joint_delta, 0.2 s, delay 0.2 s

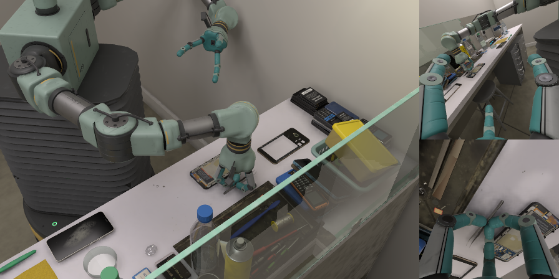R joints 96 42 -97 66 -119 108 30, 601 -348 2, 0 0 -100, -77 64 0, 4, tips 0 -14 132, 7 4 131, -6 4 132. L joints 99 45 -118 94 -3 66 143, 474 56 122, -20 -98 -7, -98 19 8, 142, tips 0 82 147, 71 -41 147, -71 -41 147. Torso joints 148. Camera 597 -1095 905, -6 71 -70, 100 10 1

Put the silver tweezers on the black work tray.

R510498497497501509494496t500505497i493497496m506496495
